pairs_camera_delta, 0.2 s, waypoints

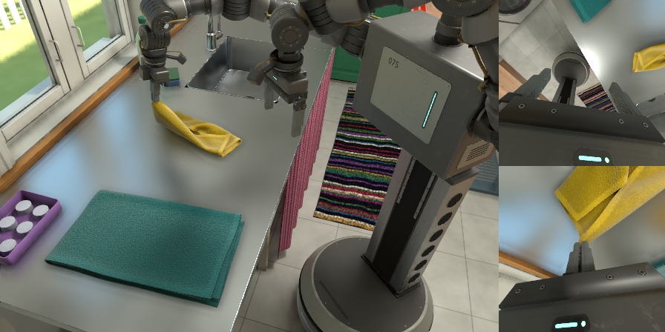R -306 -224 1280, -15 75 65, 56 61 -57, 2. L 75 -112 900, 0 74 67, -46 -60 66, 110. Camera 821, 1 -74 -67

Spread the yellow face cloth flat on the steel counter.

R: position x=-2 y=-32 z=-12 rotation rx=+0.2 ry=+0.1 rz=+0.1 grip=-2 | L: position x=+0 y=+1 z=-1 rotation rx=+0.1 ry=-0.1 rz=+0.0
